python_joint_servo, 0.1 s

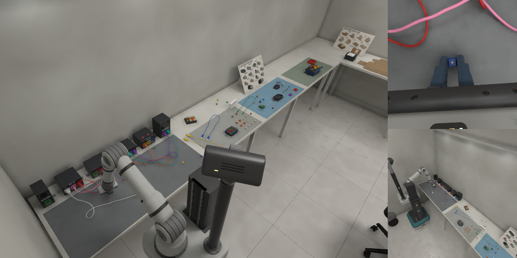R joints 85 54 108 -136 8 147, 95 -590 19, -5 -42 -91, -99 12 0, 14. Torso joints 585. Base. Camera 410 422 1419, -55 -51 -66, -71 70 6
arm.servo_j([1.476, 0.937, 1.877, -2.366, 0.133, 2.562])
arm.gripper.move(0.014)
torso.move(0.585)
base.move(0.000, 0.000, 0.000)

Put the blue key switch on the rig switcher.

arm.servo_j([1.477, 0.913, 1.884, -2.279, 0.121, 2.474])
arm.gripper.move(0.009)
